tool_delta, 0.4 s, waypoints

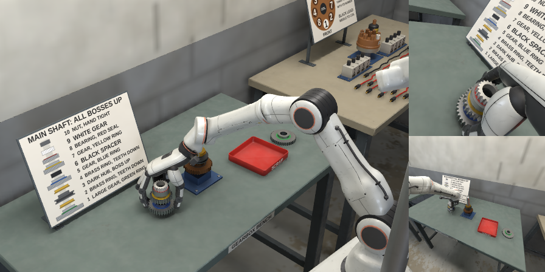R -127 1167 1410, -2 98 -19, -99 0 13, 76, tips 20 17 177, 34 115 178, 9 115 178, -15 60 80, -31 59 72. Base. Camera 1202, 1 54 84, 100 -1 0

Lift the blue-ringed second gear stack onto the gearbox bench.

R499500502500500500485t504540493i498480498m500481496r500500500l501500501 B500500500
